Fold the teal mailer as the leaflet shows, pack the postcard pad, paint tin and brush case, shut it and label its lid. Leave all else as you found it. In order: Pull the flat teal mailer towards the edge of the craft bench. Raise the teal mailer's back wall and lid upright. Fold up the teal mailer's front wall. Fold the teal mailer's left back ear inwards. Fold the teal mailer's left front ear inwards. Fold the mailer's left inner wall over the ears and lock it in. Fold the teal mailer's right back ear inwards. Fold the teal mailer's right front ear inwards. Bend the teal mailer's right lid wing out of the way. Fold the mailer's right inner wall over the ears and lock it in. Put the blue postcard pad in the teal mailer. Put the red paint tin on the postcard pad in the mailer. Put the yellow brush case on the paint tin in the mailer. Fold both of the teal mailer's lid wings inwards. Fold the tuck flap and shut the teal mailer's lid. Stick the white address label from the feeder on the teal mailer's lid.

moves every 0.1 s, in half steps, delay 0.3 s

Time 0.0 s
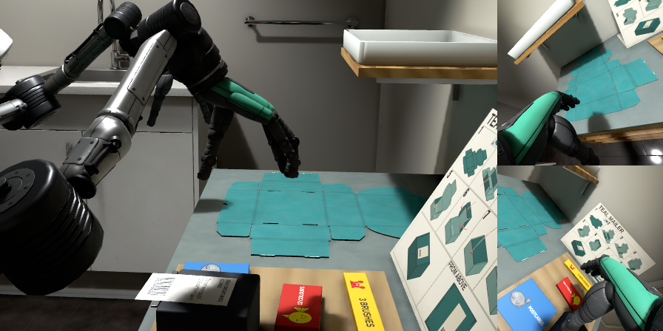C515 R499558463501600500596499527096t515488623i521606624m504606625r487607622l472604602e452550384 L466561564500600500403500474096t515512623i521394624m504394625r487393622l472396602e381558598

hold
B500502499
B500508497
B500517493
B501525490
R498498506 B501533487
L500500504 B502540484
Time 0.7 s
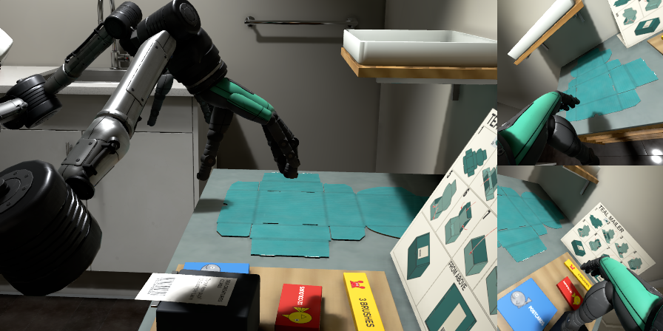C515 R499558463500600500597499526096t515488623i521606624m504606625r487607622l472604602e451550385 L466561565500600500403500475096t515512623i521394624m504394625r487393622l472396602e381558599

B502547480
B502553478
B502558476
B503562475
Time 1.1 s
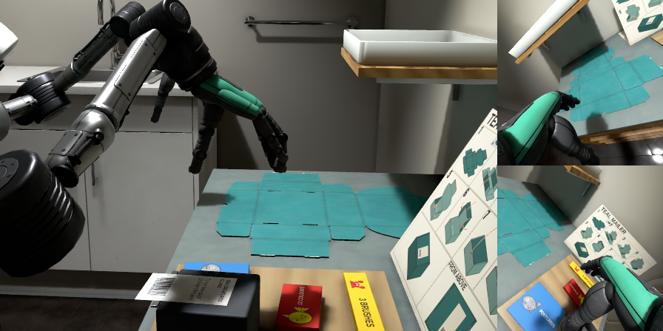C515 R495558472501600500598499522096t515488623i521606624m504606625r487607622l472604602e445550394 L467561575500600500402500479096t515512623i521394624m504394625r487393622l472396602e383558610

B503565473
B503567472
B504568472
B504569472
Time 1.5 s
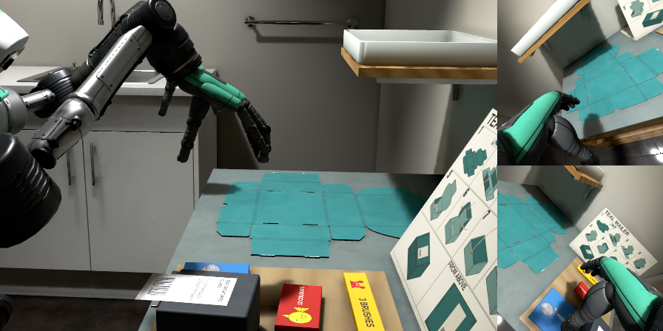C515 R490558487501600500599499515096t515488623i521606624m504606625r487607622l472604602e434550412 L469561591500600500401500486096t515512623i521394624m504394625r487393622l472396602e388558631

B503568472
B503566473
B503563474
B503559476
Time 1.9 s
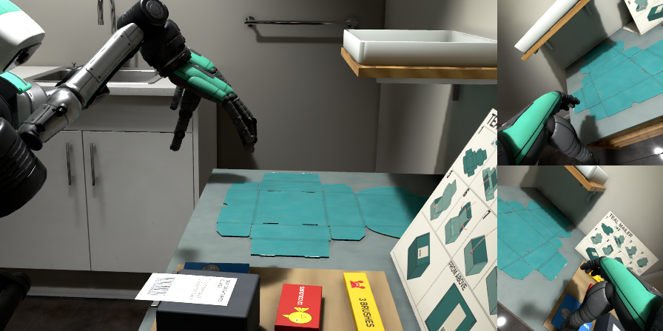C515 R485558504501600500600499506096t515488623i521606624m504606625r487607622l472604602e424550433 L473561609500600500400500494096t515512623i521394624m504394625r487393622l472396602e396558656

L500500498 B502553478
B502548480
B501542483
B501535486
